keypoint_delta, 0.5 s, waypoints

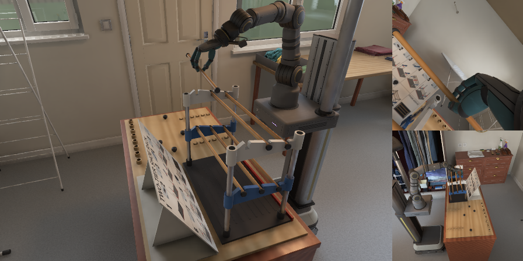R 10 273 879, -28 96 -9, -90 -29 -32, 7, tips 13 30 103, 18 50 104, 2 49 102. Base. Camera 704, -1 51 86, 100 2 0

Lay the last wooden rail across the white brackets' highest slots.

R549524325484495493497497497t501510496i500495498m501495498
